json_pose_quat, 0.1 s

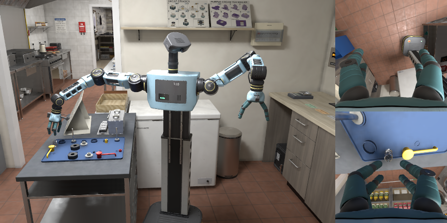R 241 -760 119, 5 -21 -98, 98 21 1, 36, tips 19 -26 131, 19 26 131, -19 26 131, -19 -26 131. L 345 478 368, 0 0 -100, 0 -100 0, 112, tips 19 66 131, 19 -66 131, -19 -66 131, -19 66 131. Base. Camera 1726 352 820, -93 -21 -31, -23 97 1
{"right": {"position": [0.241, -0.760, 0.119], "rotation": [0.086, 0.625, 0.773, -0.065], "gripper": 0.036, "thumb": [0.019, -0.026, 0.131], "index": [0.019, 0.026, 0.131], "middle": [-0.019, 0.026, 0.131], "ring": [-0.019, -0.026, 0.131]}, "left": {"position": [0.345, 0.478, 0.368], "rotation": [0.001, 1.000, 0.000, -0.001], "gripper": 0.112, "thumb": [0.019, 0.066, 0.131], "index": [0.019, -0.066, 0.131], "middle": [-0.019, -0.066, 0.131], "ring": [-0.019, 0.066, 0.131]}, "base": [0.000, 0.000, 0.000]}

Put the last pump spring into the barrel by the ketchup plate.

{"right": {"position": [0.236, -0.786, 0.103], "rotation": [0.096, 0.631, 0.765, -0.080], "index": [0.019, 0.027, 0.131], "middle": [-0.019, 0.025, 0.131]}}
